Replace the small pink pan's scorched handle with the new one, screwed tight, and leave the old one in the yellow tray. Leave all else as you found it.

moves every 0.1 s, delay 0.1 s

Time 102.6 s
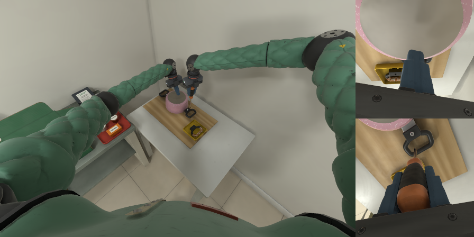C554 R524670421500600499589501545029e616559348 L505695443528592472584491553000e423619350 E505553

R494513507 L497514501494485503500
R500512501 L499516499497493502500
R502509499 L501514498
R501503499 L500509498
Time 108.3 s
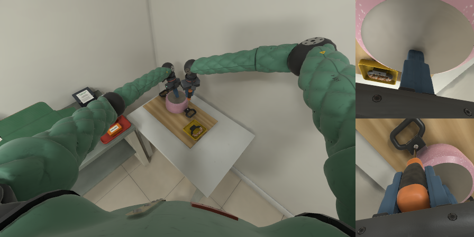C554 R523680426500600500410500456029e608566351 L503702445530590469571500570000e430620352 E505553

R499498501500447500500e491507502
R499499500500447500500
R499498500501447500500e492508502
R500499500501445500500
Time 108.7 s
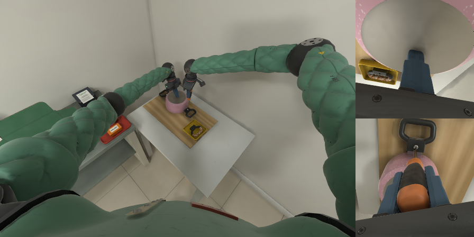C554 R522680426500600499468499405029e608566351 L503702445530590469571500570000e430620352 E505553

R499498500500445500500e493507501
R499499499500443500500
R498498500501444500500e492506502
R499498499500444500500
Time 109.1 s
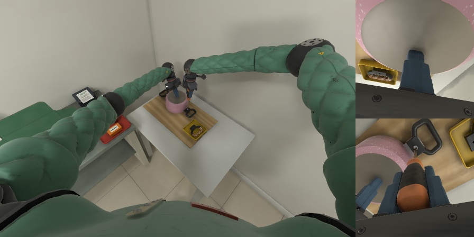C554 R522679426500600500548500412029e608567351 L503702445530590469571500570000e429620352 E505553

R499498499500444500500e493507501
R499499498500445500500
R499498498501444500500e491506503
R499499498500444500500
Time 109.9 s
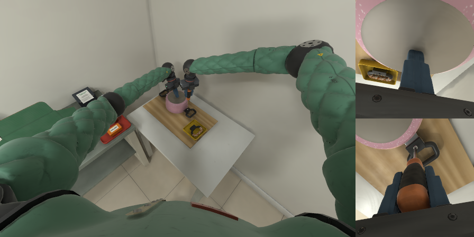C554 R521680426500600500593500536029e608567351 L503702445530590469571500570000e430620352 E505553

hold
R499500499
R499501498
R499503498
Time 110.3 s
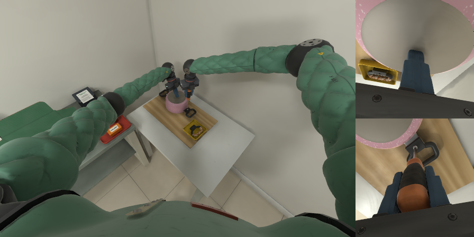C554 R521680426500600500593500537029e608567352 L503702445530590469571500570000e429620352 E505553

R500503499500504500500
R500502499500523500500e491509502
R501502500500544501500
R501501500500553500500e493509501
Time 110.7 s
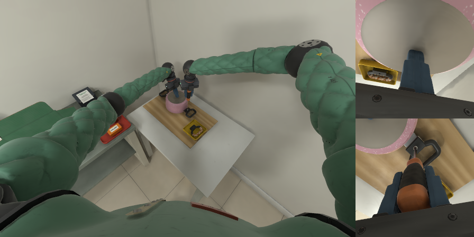C554 R521681426500600500599500513029e607567352 L503702445530590469571500570000e430620352 E505553

R501501500500555500500e493507501
R500501499500556500500e493506501
R501501499500556500500
R501501499500557500500e492508502
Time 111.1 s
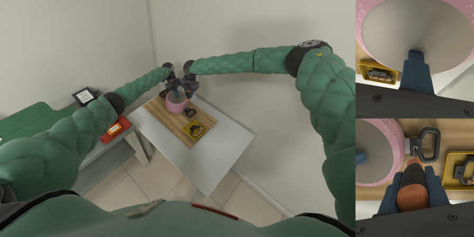C554 R522681426500600500577500437029e607568352 L503702445530590469571500570000e430620352 E505553

R501501499500557501500
R500501499500556500500e493507501
R500501498500556500500
R500501498500556500500e494507501
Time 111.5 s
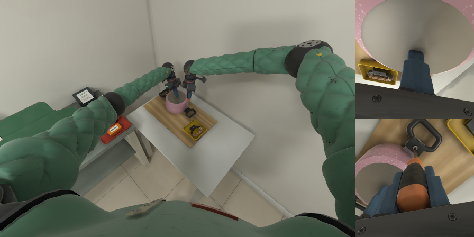C554 R522681426500600500515500401029e607568352 L503702445530590469571500570000e430620352 E505553

R500501498500554501500
R500501499500553500500e493507501
R500501498500554500500
R500501498501555500500e494507501
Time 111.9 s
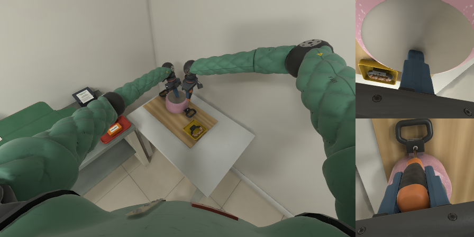C554 R522681426500600499432500427029e607567352 L503702445530590469571500570000e430620352 E505553

R500501498501555500500e493506502
R500501499500553501500
R500501499500554500500e495508500
R500501498501553500500e494506501
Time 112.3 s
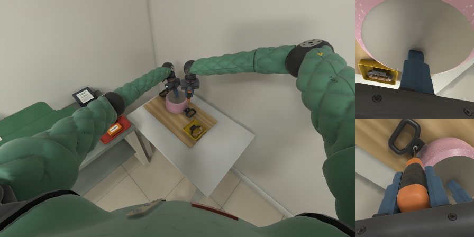C554 R522681426500600499400500499029e608567352 L503702445530590469571500570000e430620352 E505553

R499501498501554500500
R499501499500554500500e493507501
R499501499500556500500
R499501499500556500500e492507502
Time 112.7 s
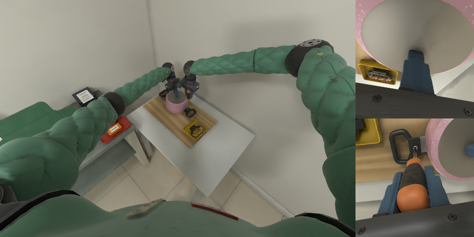C554 R522681426500600500430500572029e607567352 L503702445530590469571500570000e430620352 E505553

R500501499500555500500
R500499499500543500500e492505502
R500496499500522500500
R500494499500493500500
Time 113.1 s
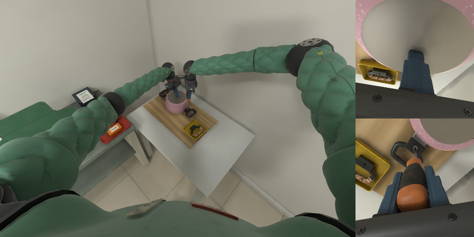C554 R521681425499600500492500600029e607567352 L503702445530590469571500570000e430620352 E505553

R500495498500466500500
R501497498501450500500e494506502
R501498498501445500500
R501498499500445500500e494507501
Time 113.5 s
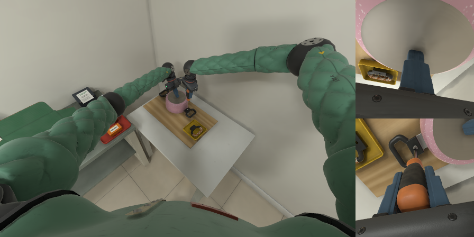C554 R522680425500600500443499582029e608566352 L503702445530590469571500570000e430620352 E505553

R501499499500447500500
R501498500500447500500e494507501
R501499499500447499500
R501498500500446499500e493507501
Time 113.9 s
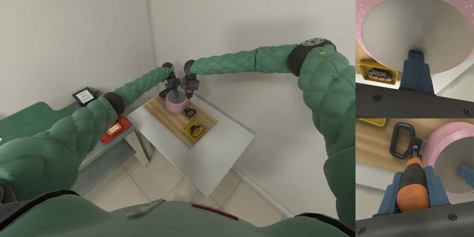C554 R522680425500600500401500516029e608566351 L503702445530590469571500570000e429620352 E505553

R501499500500446500500e492507502
R500498500500446500500
R500499500500447500500e492508502
R500499500500447500500
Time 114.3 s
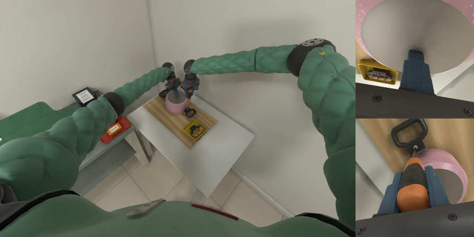C554 R522680425500600500420500440029e608566351 L503702445530590469571500570000e430620352 E505553

R499498500500448500500e493508501
R499499499500448500500e493507501
R499498500500446500500
R499498500500444500500e493508501
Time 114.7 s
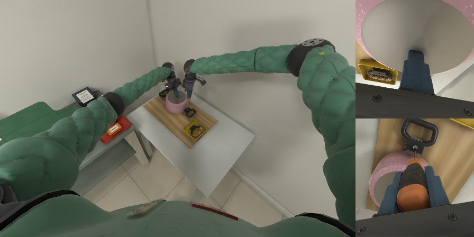C554 R522680426500600500487500401029e608566351 L503702445530590469571500570000e429620352 E505553

R499498500501445500500e492506502
R499499500501445500500e493506501
R499499499500444500500
R499499499500444500500e493508501
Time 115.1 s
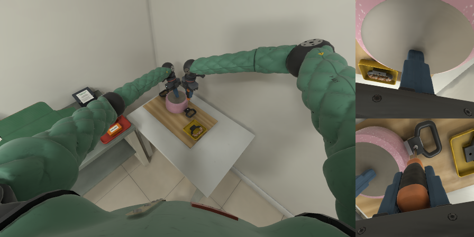C554 R522680426500600500557500418029e608567351 L503702445530590469571500570000e429620352 E505553

R499498499500443500500
R499498499500445500500e492506502
R499499498500444500500
R499498499500447500500e493506501
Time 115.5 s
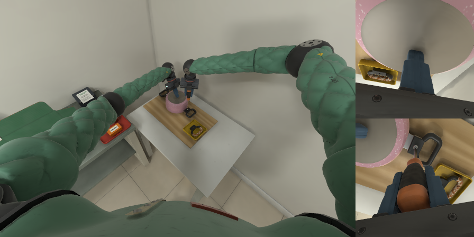C554 R521680426500600500600500497029e608567351 L503702445530590469571500570000e429620352 E505553

R500499498500467500500 L500505498
R500498499500488500500
hold
hold
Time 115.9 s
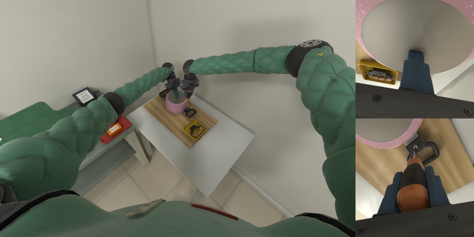C554 R521680426500600500593500537029e608567351 L503702445530590469571500570000e430620352 E505553

R500499500
R501500500
R501502500
R500504500500504500500
R500502499500523500500e491508502
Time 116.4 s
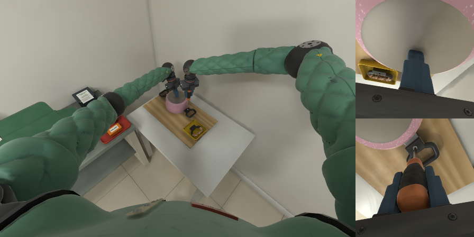C554 R521681426500600499593500536029e607568351 L503702445530590469571500570000e430620352 E505553

R501501499501544500500
R501501499501554500500e493507502
R501500500500556500500
R500500500500555500500e493508501
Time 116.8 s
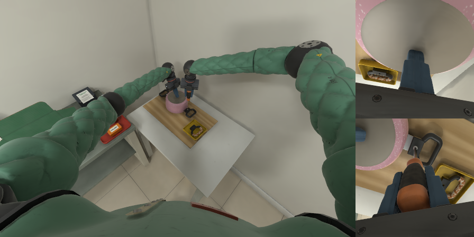C554 R522681426500600500596500473029e607568352 L503702445530590469571500570000e430620352 E505553

R500500499500556500500
R500500499501557500500e494506501
R501500499501556500500
R501501499500556500500e492506502
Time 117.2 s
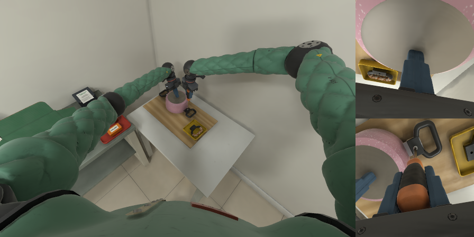C554 R522681426500600500545500411029e607568352 L503702445530590469571500570000e430620352 E505553

R501501499500557500500
R500501499501555500500e494508501
R500501499501553500500e494507501
R500501499501553500500
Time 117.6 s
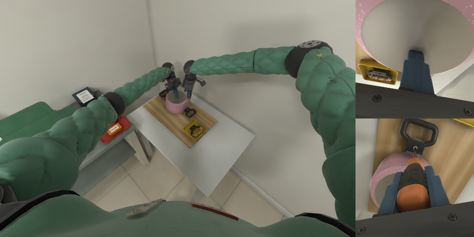C554 R522681426500600499463499407029e607568352 L503702445530590469571500570000e430620352 E505553

R500501499501553500500e494507501
R500501499501553500500
R500501499501553500500e494506501
R500501499501554500500
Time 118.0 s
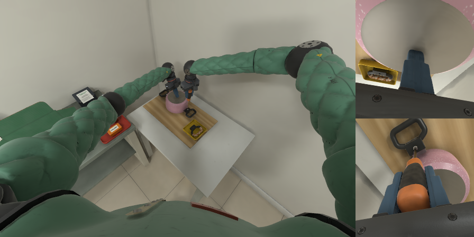C554 R522681426500600499408500461029e608568352 L503702445530590469572500570000e430620352 E505553

R500501499501552500500e494506501
R500501499501553500500
R499501499501554500500e491506503
R499501500501555500500
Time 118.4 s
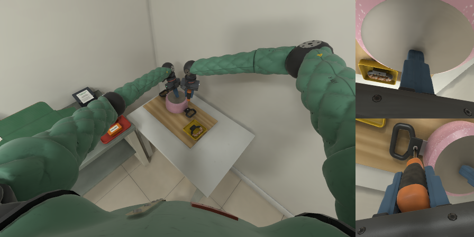C554 R522681426500600499408500539029e608568352 L503702445530590469572500570000e430620352 E505553

R499501500501554500500e492507502
R500501500501555500500
R500501500501557500500e491507503
R500499500501545500500
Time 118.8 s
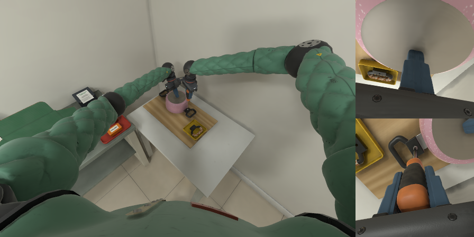C554 R522681426500600499465501594029e607567352 L503702445530590469571500570000e430620352 E505553

R500495499501521499500
R500494499501493499500
R501494499501466500500e496504501
R500497498500450500500e494506501
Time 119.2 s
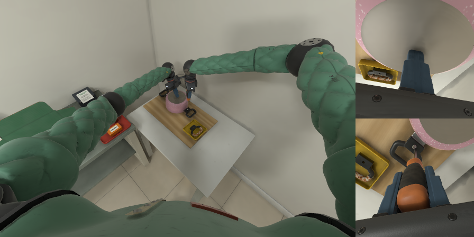C554 R522680426500600500487500599029e607566352 L503702445530590469571500570000e430620352 E505553

R501498498500445500500
R501499498500444500500e493508502
R501499499500443500500
R500498500500445500500e492507502
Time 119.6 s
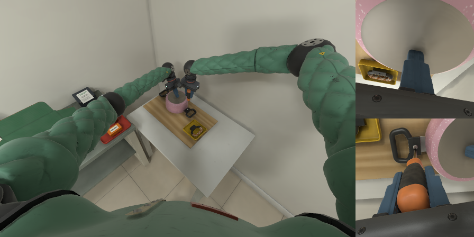C554 R522680425500600500415499552029e608566351 L503702445530590469571500570000e430620352 E505553

R501499499500445500500
R501498500500447500500e492507502
R501499500500447499500
R500498501500448500500e493507501
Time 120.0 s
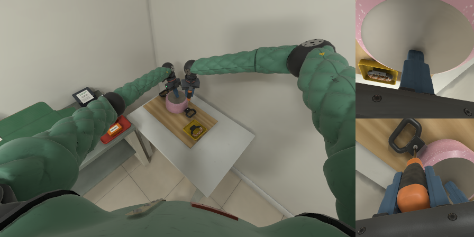C554 R522680426500600500404500474029e608567351 L503702445530590469571500570000e430620352 E505553

R500499500500447500500
R500498500500447500500e492507502
R500499499500447500500
R499498500501446500500e492507502
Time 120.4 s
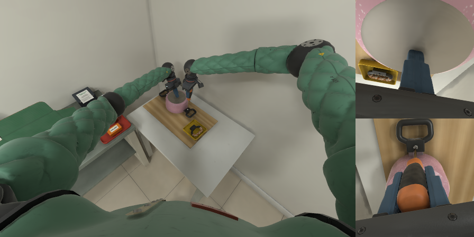C554 R522680426500600500451500413029e608567351 L503702445530590469571500570000e430620352 E505553

R499499500501446500500
R499498500500445500500e490506503
R500499499500444500500
R499498500501444500500e492507502
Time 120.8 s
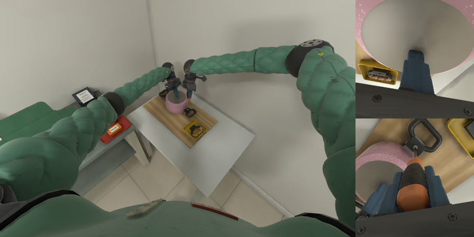C554 R522680426500600500531500405029e608567351 L503702445530590469571500570000e430620352 E505553

R499499499500445500500
R499498499500443500500e492507502
R499499499500444500500
R499498499501444500500e491506503
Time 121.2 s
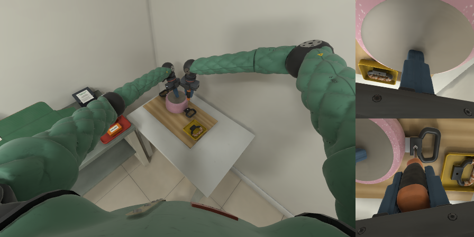C554 R522680426500600500591500459029e608567351 L503702445530590469571500570000e430620352 E505553

R499498498500444500500
R499498499500449500500e493507501
R500499498500469500500
R500498499500489500500
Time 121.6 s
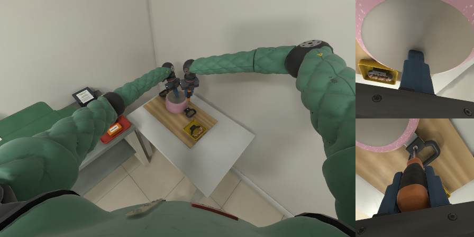C554 R521680426500600500596500527029e607567351 L503702445530590469571500570000e430620352 E505553

hold
R500499499
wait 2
R500501499
R500504499
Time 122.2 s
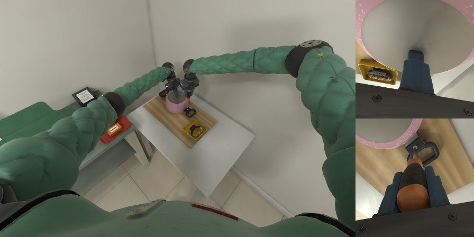C554 R521680426500600500593500536029e608567351 L503702445530590469571500570000e430620352 E505553

R500504499500514500500
R501501500501536500500e492508502
R501501500501551500500
R501501500500556500500e493507501
